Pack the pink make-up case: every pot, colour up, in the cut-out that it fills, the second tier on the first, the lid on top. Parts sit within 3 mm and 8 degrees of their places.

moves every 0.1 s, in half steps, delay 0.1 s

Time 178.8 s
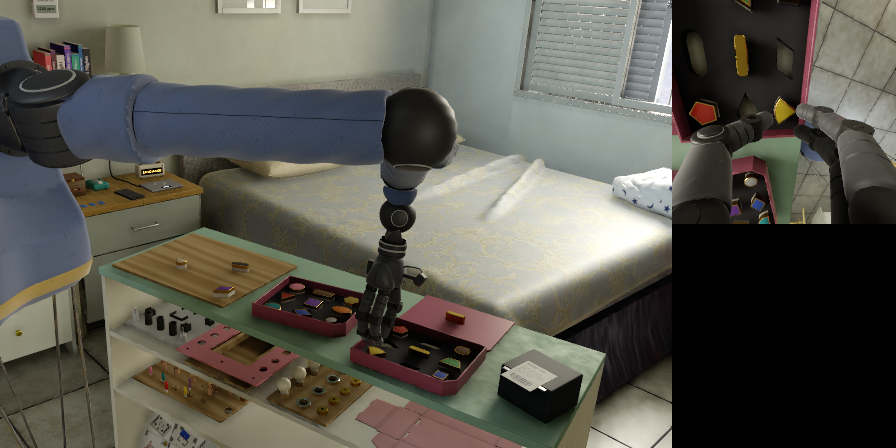C520 R532678574491599487445484418028t500474677i515525678m485525678e528547488

R468492521502494501500e503488523
R451488534503492499500t500494500m500506500e505488528
R435486546504488497500
R418488557504486497500
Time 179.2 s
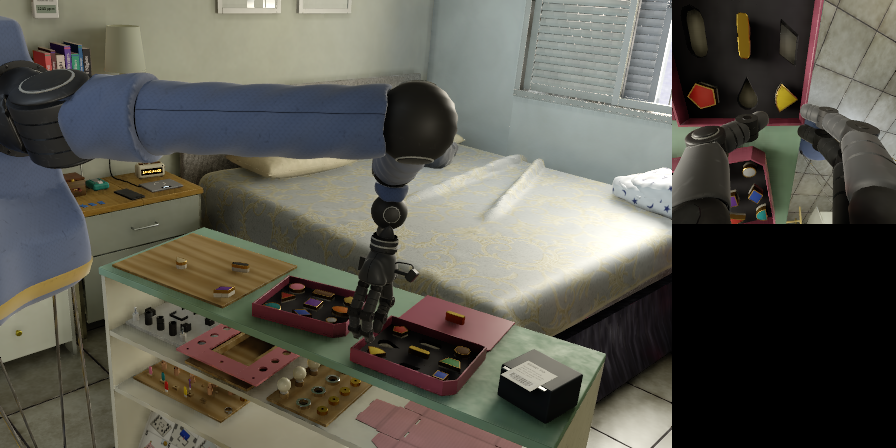C520 R527677579492599488448485416041t500467677i515531678m485531678e529545492

R405492563504484497500
R399494569504482497500e508490585
R401496570504482500500e505486590
R401496570504482500500
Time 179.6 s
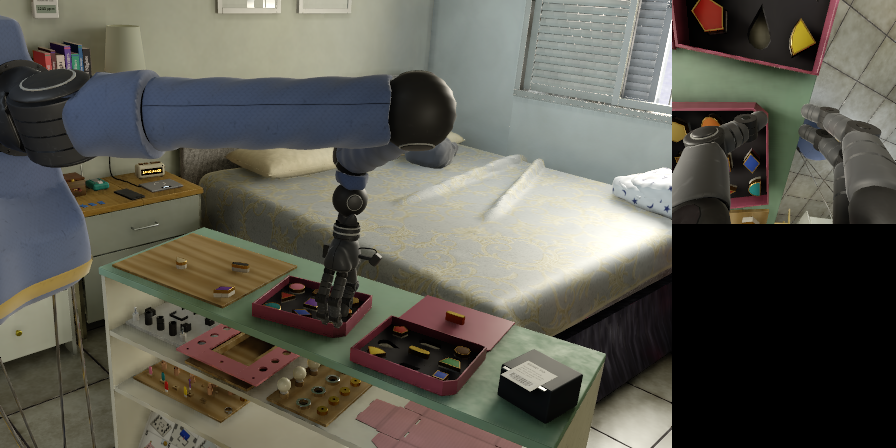C520 R507676592496599489458489410043t500467677i515532678m485532678e531543507

R400496568504482500500
R399496569505482498500e496500597
R401496570505482498500e493498599
R399496569504482500500e487496605
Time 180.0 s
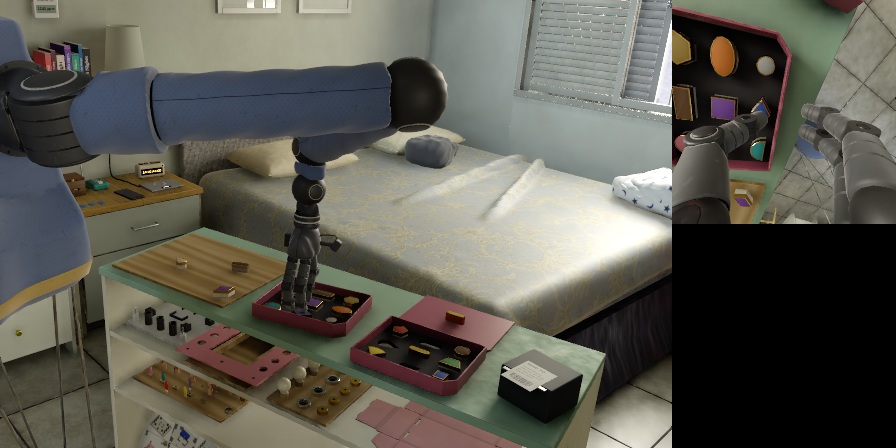C520 R483676610499600492473492404043t500467677i515532678m485532678e530540536

R401496570506482501500e481500604
R399498569506482501500e475502605
R400500568504482500500e473506604
R401500570506482501500e465508607
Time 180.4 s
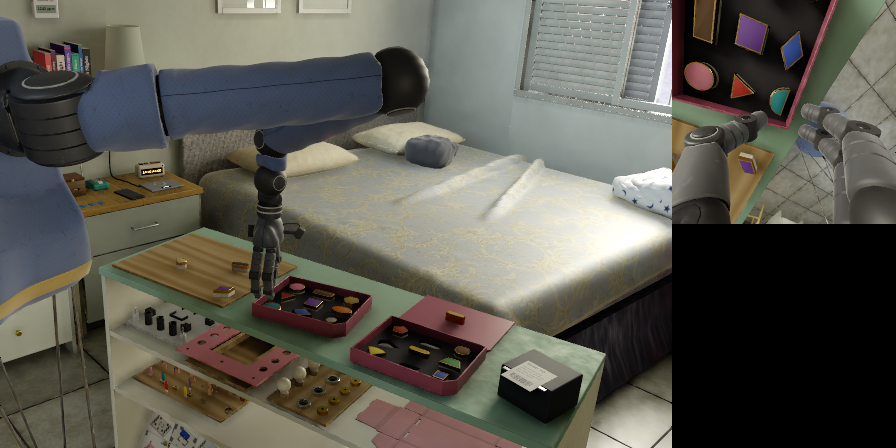C520 R465676623500600495484495401043t500467677i515532678m485532678e526540554

R402504569506482501500e464510601
R414510559504484500500e462518591
R429512549504488500500e469516572
R445514536504492500500
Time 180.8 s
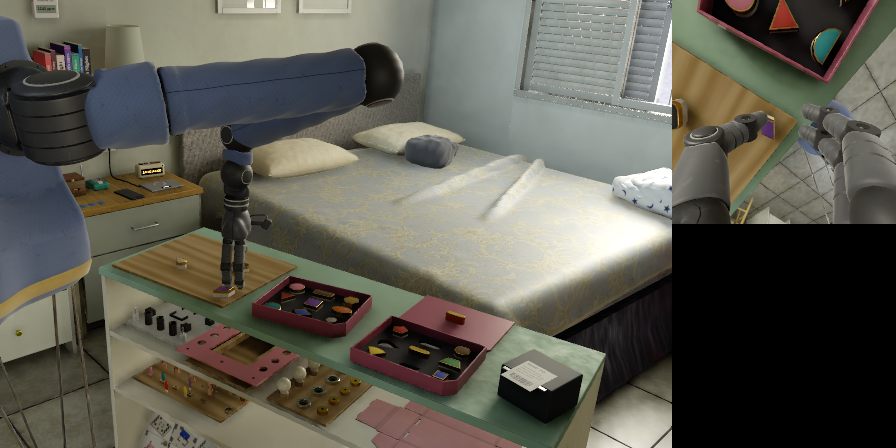C520 R443678639500600498499498400043t500467677i515532678m485532678e515542582

R461512524503494502500
R480508512502496501500
R494504503
hold
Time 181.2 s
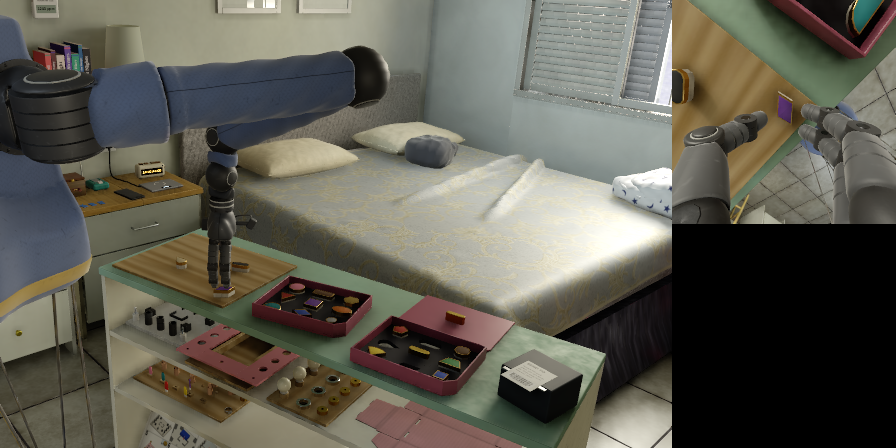C520 R436680644500600500503500400043t500467677i515532678m485532678e512544588

hold
R497498501
hold
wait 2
R497508496500498500500t500505500i500494500m500495500
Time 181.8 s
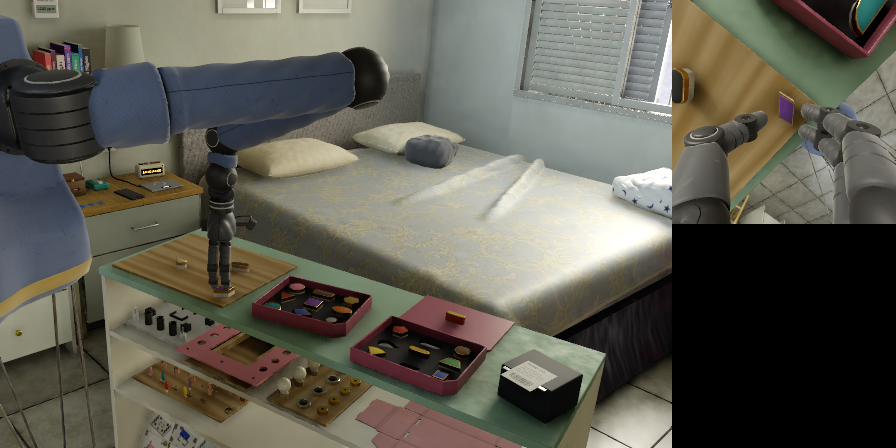C520 R436681644500600500502500400043t500467677i515532678m485532678e512544588

R498520495
R500524496500498500500t500505500i500494500m500495500
R499522497t500505500i500494500m500495500
R498516499t500505500i500494500m500495500
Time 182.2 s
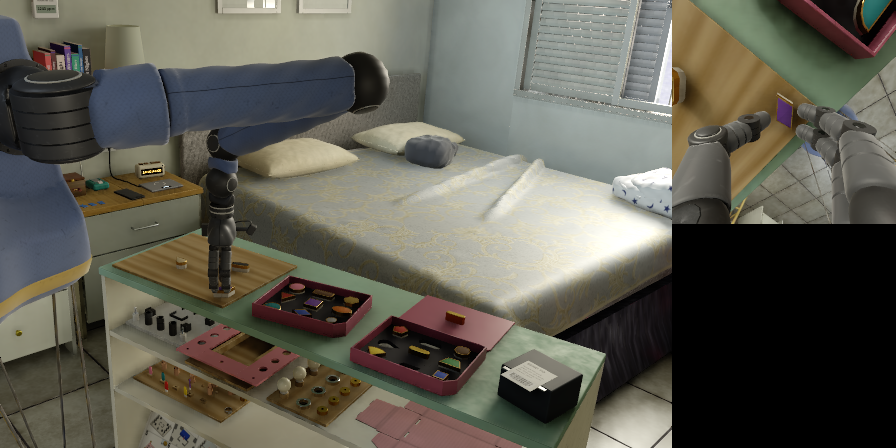C520 R436685643500600500504500400033t500471677i515526678m485527678e513547588

R498510499t500505500i500494500m500495500
Rt500505500i500494500m500495500
Rt500505500i500494500m500495500
Rt500501500i500498500m500499500
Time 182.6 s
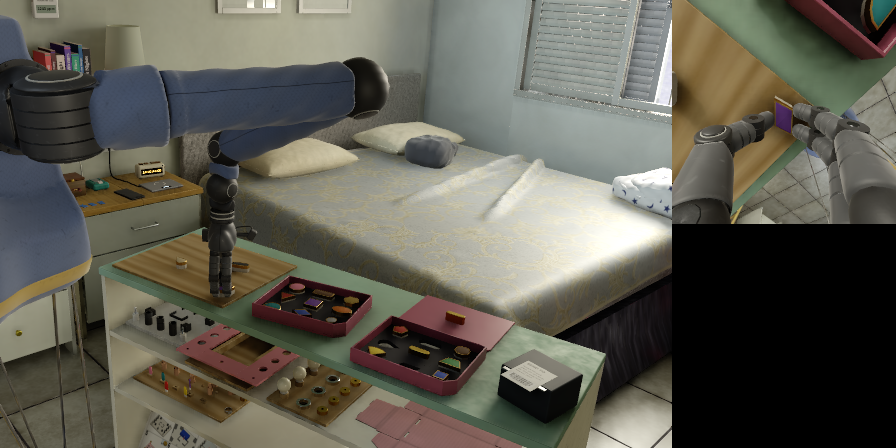C520 R436687643500600500504500400022t500477677i515520679m485522678e513549588

Rt500505498i500496498m500497499
Rt500508497i500494497m500495498
Rt500511495i500492496m500493497
Rt500510496i500492497
Rt500510496i500491497m500493497
